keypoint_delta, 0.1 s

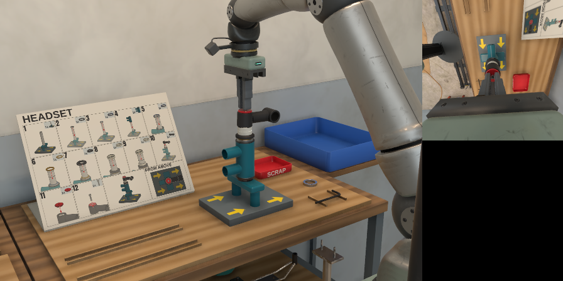R 75 291 1200, 0 100 0, -53 0 85, 9. Camera 581, -1 30 95, 100 3 0

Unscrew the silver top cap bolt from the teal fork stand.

R500500499502500514497500485
